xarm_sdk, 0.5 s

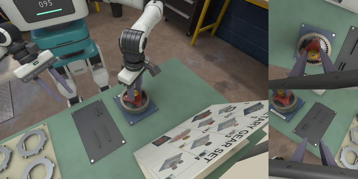R 448 -56 119, 43 27 -86, 54 -84 0, 40. L 540 211 85, 0 0 -100, 54 -84 0, 41. Camera 863 72 591, -55 23 -81, 41 91 -2
right.set_servo_cartesian([448.3, -55.8, 118.7, 179.8, -30.2, 32.5])
right.set_gripper_position(268)
left.set_servo_cartesian([539.5, 210.7, 84.6, -179.8, 0.1, 32.8])
left.set_gripper_position(274)

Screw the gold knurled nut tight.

right.set_servo_cartesian([448.1, -55.8, 118.8, 179.8, -30.2, 32.5])
left.set_servo_cartesian([539.5, 210.4, 84.2, -180.0, 0.1, 94.7])
